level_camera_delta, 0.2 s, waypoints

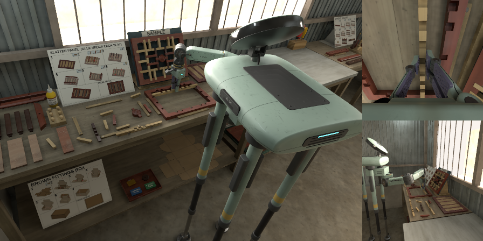R 56 815 1312, 0 100 0, -53 0 85, 13. Base. Camera 861, 7 63 77, 99 -11 0

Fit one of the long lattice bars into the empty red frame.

R500504498500500500487 B500500500
